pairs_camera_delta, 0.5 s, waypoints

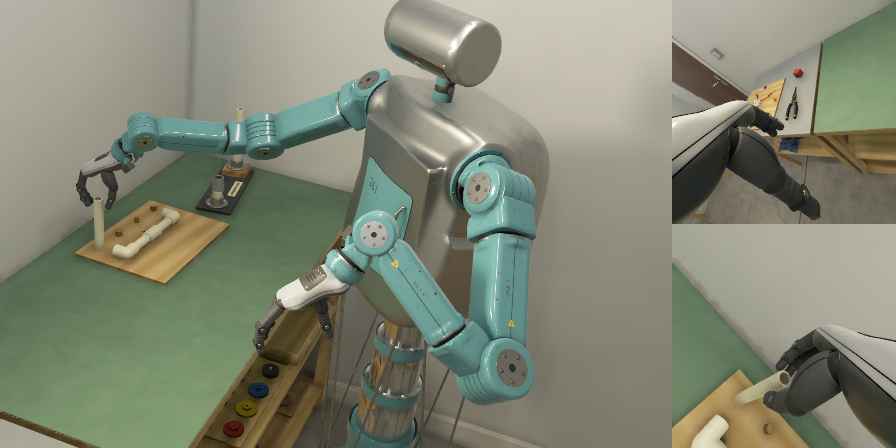R -562 -52 1703, -13 86 48, -98 -20 9, 33, tips 15 23 124, 21 71 125, 4 71 126. L -66 183 1159, -13 87 48, 92 -7 39, 96, tips 15 12 123, 21 -106 124, 4 -106 125. Base. Camera 988, 13 -87 -48

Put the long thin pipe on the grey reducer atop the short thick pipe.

R: position x=-3 y=+23 z=+13 rotation rx=+0.1 ry=-0.1 rz=+0.1 grip=-18 thumb thumb_x=+0 thumb_y=+8 thumb_z=+0 index index_x=+0 index_y=-11 index_z=+0 middle middle_x=+0 middle_y=-12 middle_z=+0 | L: position x=+0 y=+0 z=+0 | base forward=+0 left=+0 turn_left=+0.0
